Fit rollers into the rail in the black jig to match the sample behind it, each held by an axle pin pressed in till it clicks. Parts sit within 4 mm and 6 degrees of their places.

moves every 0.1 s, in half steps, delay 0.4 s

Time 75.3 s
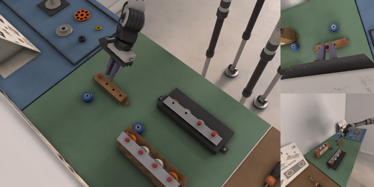C560 R462719398457582461433499574012e504657508

R608500448500492497500
R606500450499492499500
R605500448500492500500e483496425
R605500448500492500500e486492417
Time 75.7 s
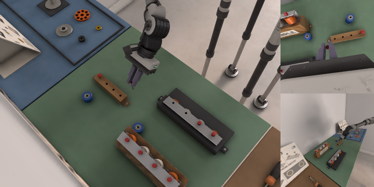C560 R483719388459582459429500570012e502655502

R605500448500490500500
R606500450499490499500
R594502454500492500500
R576508464500492500500
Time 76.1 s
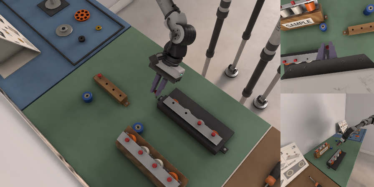C560 R502719379462582457426500567012e498656489

R548512476500494500500
R525514488499494499500
R510512496
hold
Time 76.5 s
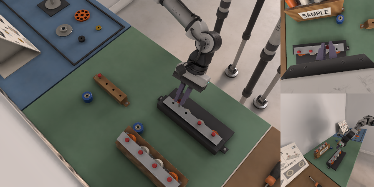C560 R524720368464582455421500562012e496655471

hold
hold
hold
hold
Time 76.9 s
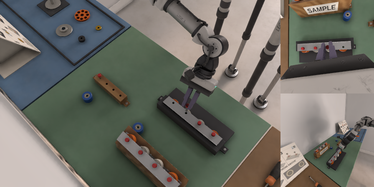C560 R529722366466582453419501559012e496657464

R499512499
R499522499
R499530499
R500530500
R500530500
R500530500
R500530500
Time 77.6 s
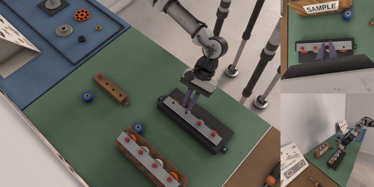C560 R529724366467582453419501559012e496659464

R500534500
R500536500
R500538500
R500526500
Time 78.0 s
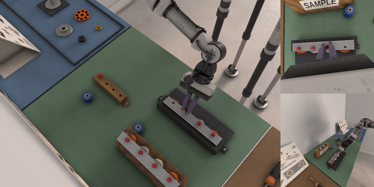C560 R529730366466582453419501559012e496662463

hold
R500510500
R500504500
R500502500
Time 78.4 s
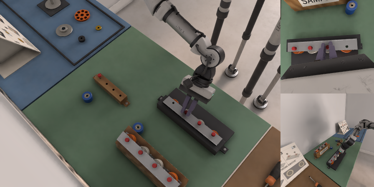C560 R529735366466581453419501559012e495666462

hold
hold
R500502500501500499516
hold
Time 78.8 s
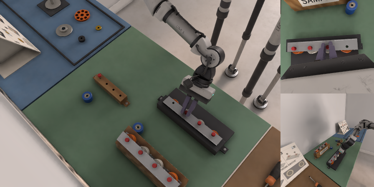C560 R529735366466581453419501559012e495666462

hold
hold
hold
hold
R493488507500502500500
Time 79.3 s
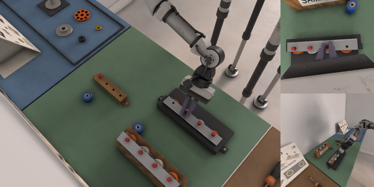C560 R529735366466582453419501559012e495666462

R479468522500508500500
R454460539500512500500e503464552
R428474552500514500500
R408490559500512500500
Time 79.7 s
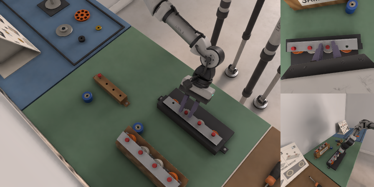C560 R529735366467582454419501559028e495666462

R401496560500512500500
R401496560501512501500
R402496559501512501500
R401498560500512500500
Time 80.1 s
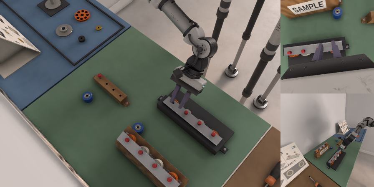C560 R519729374463582456424501565028e496660472

R401498560500512500500
R401496560500512500500
R402496559501512501500
R402496561500512500500
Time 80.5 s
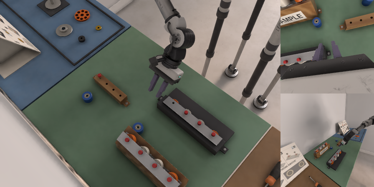C560 R499728386459582460430500571028e498658491

R402496561500512500500
R402496561500514500500
R402496559501514501500
R411502550501514501500e507498513
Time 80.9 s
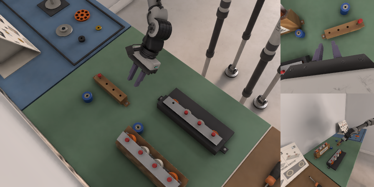C560 R479728398456582463436500577028e503656505

R427512535500514500500e500502500
R451516519500512500500e494510492
Re497506497
hold
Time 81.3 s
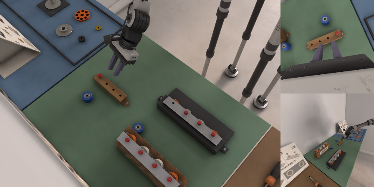C560 R459727410453582468443500582028e507655513

hold
R500500500
hold
hold
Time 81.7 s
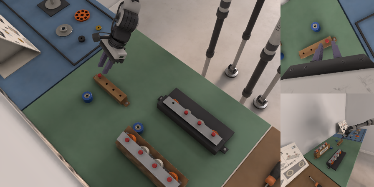C560 R450729413451582471449500586028e506656513

hold
R484512490
R470524482
R468532481
R480528486
R491516495
hold
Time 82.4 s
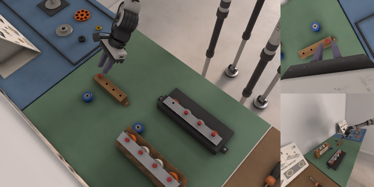C560 R450729413451582471449500586028e506657512

R499500501
hold
hold
R500500500500500500472
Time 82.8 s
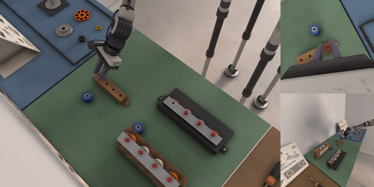C560 R445735410451582471449500586028e503661508

hold
hold
hold
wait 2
R500488500
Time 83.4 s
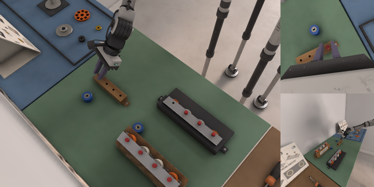C560 R445735410451582471449500586017e503661508

R500466500
R500446500
R501438499
R520444491500498500500
R550454476500494500500
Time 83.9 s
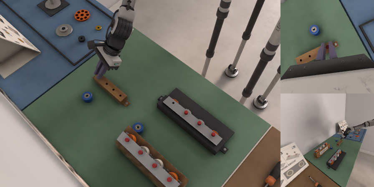C560 R445734410451582471449500586012e503661508

R581470462500490500500e504470496
R601486453500488500500e498478484
R611498448500486500500e494486480
R615502447499486499500e491494475
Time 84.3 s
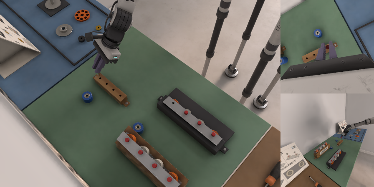C560 R445724410451582471449500586012e505654509

R613502448499486499500
R613500448500486500500
R613500448500486500500
R615500447500486500500
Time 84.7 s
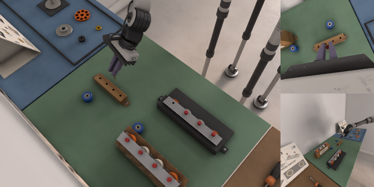C560 R465719401453582467442500581012e505650507

R615500447499488499500
R613500448500488500500e481496421
R602504454500488500500e484496424
R584508461500486500500
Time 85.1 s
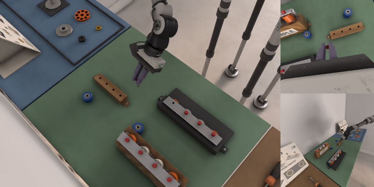C560 R488720391456582462434500575012e502649499

R556514473501488499500
R531516485501492499500
R513514495500494500500
hold
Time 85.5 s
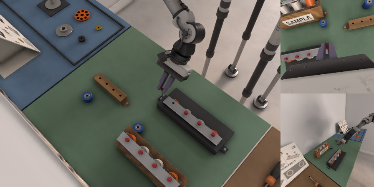C560 R508720382459582459429500570012e499649484

hold
hold
hold
hold
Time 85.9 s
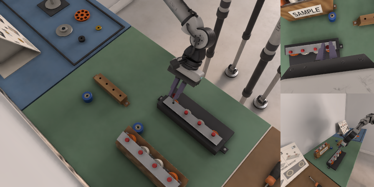C560 R518723377463582457424500565012e497651478

hold
R499510499
R500520497
R500530497
R499530499
R500530500
R500528500
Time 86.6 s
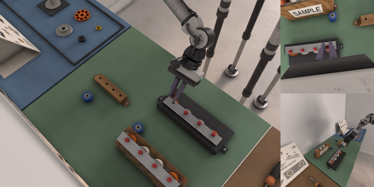C560 R518723377463582456423500564012e497652478

R501530501
R501534501
R501538501
R501538501
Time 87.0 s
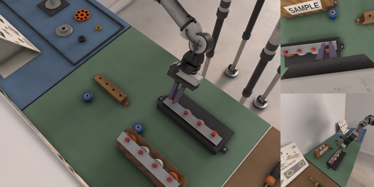C560 R518729377463582456423500564012e496656477

R501526501
R501516501
R500510500
R500504500
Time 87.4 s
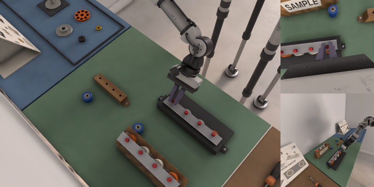C560 R518734377462581455423499564012e496659476

R500502500
hold
hold
R501502501501500499538
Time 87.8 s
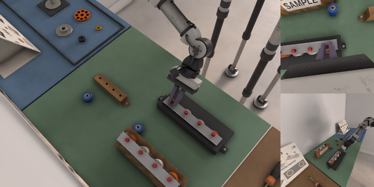C560 R518735377462581455423499564012e496660476

hold
hold
hold
hold
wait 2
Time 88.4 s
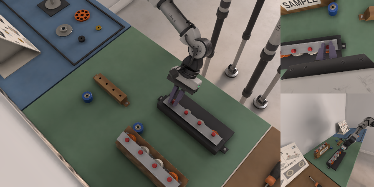C560 R518735377463582456423500564012e496660476

R500502497
R501484499
R503452503
R509420508
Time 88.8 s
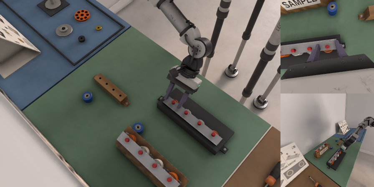C560 R518735377463582456423500564050e496660476

R520404517
R526408519
R526422519e516448521
R517446514e513462515
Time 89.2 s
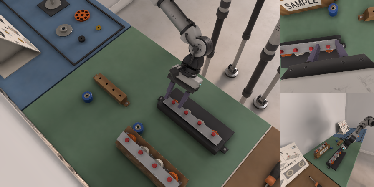C560 R519732377463582456423500564050e496657477

Re506482508
R501494501
hold
hold
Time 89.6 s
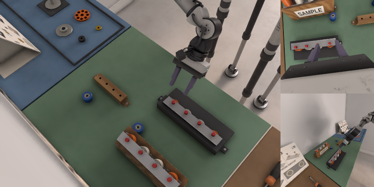C560 R523714380463582456423500564050e499646481

hold
hold
hold
hold
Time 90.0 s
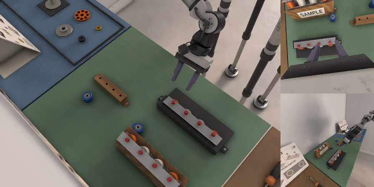C560 R524710381463582456423500564050e500643482

hold
hold
hold
hold
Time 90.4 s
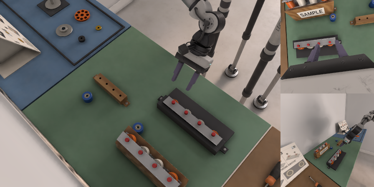C560 R524710381463582456423500564050e500643482

hold
hold
hold
hold
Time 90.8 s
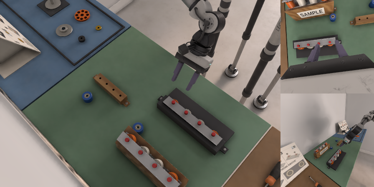C560 R524710381463582456423500564050e500643482

done
